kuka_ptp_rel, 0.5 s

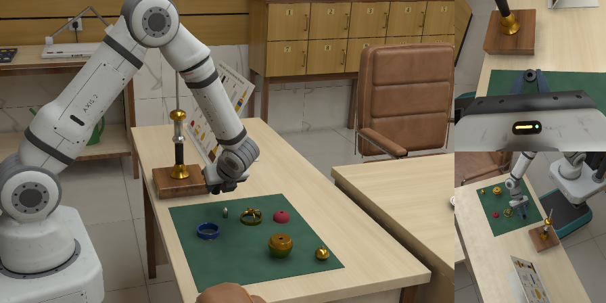R joints 2 35 118 67 50 37, 532 138 66, 5 71 -71, 100 -7 0, 24. Torso joints 381. Camera 20 -939 651, 42 83 -37, 89 -45 1

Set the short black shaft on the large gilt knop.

PTP_REL {A1 -5.07, A2 -12.20, A3 -2.49, A4 -8.85, A5 6.07, A6 16.42}
GRIP(15.3)
